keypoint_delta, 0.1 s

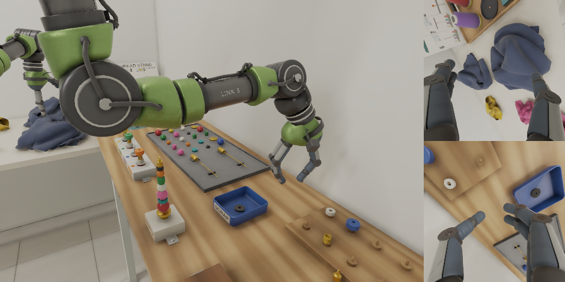R 193 327 538, -8 100 0, -99 -8 -8, 31, tips 0 -25 146, 12 24 146, -12 24 146. L -646 270 1029, -5 83 56, -10 55 -83, 126, tips 0 75 145, 12 -74 147, -12 -74 147. Base. Camera 419, 0 40 92, 100 -1 0

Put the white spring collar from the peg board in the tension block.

R561505469502501497493499504t500500500i500501500m500501500 L500500500 B500500500
